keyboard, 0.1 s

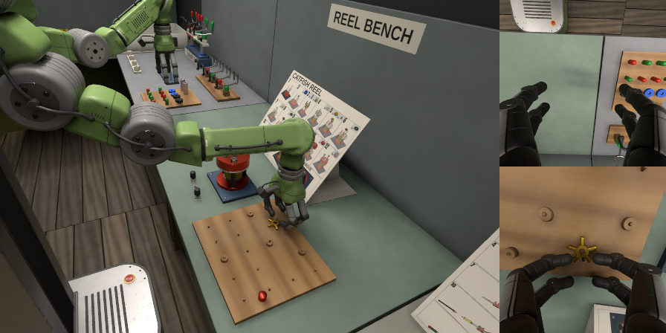R 119 567 571, 0 100 0, -55 0 84, 26, tips 18 -21 131, 18 21 131, -18 21 131, -18 -21 131. L -298 384 1140, 0 100 0, -43 0 90, 108, tips 18 62 147, 18 -62 146, -18 -62 147, -18 62 147. Base. Camera 588, 3 57 82, 100 -6 0

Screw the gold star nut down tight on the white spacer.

R> f4
